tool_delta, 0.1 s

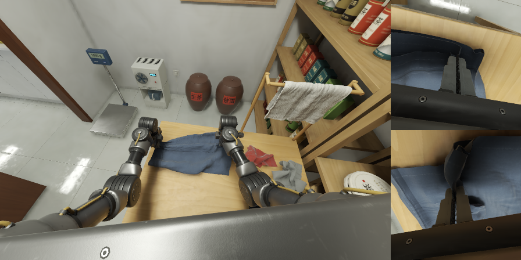R 155 750 436, 0 100 3, -1 3 -100, 4. L -227 758 428, 0 100 1, 18 -1 98, 3. Base. Head -6 54. Camera 1601, 0 81 58, 100 0 0

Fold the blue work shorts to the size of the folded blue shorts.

R502494513498501500496 L500503509501500500497
